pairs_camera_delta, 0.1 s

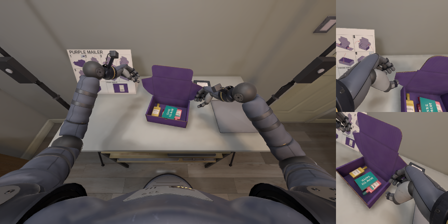R 159 -50 591, -43 55 72, -15 -83 54, 27, tips 15 26 124, 21 68 126, 4 68 125, -13 68 122, -27 71 109. L -173 -189 629, 65 34 68, 18 80 -57, 27, tips 15 -26 125, 21 -68 125, 4 -68 126, -12 -68 121, -27 -71 109. Base. Head 0 54. Camera 920, 0 -58 -81

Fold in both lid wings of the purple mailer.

R: position x=+9 y=-17 z=-2 rotation rx=+0.2 ry=+2.3 rz=+9.5 grip=-1 thumb thumb_x=+0 thumb_y=+0 thumb_z=+0 index index_x=+0 index_y=+0 index_z=-1 middle middle_x=+0 middle_y=+0 middle_z=+0 ring ring_x=+0 ring_y=+0 ring_z=+0 little little_x=+0 little_y=+0 little_z=+0 | L: position x=+4 y=-2 z=+2 rotation rx=-0.3 ry=+0.1 rz=-1.0 grip=+1 thumb thumb_x=+0 thumb_y=+0 thumb_z=+0 index index_x=+0 index_y=+1 index_z=+0 middle middle_x=+0 middle_y=+0 middle_z=+0 ring ring_x=+0 ring_y=+0 ring_z=+0 little little_x=+0 little_y=+0 little_z=+0 | head pan=-0.1 tilt=+0.0
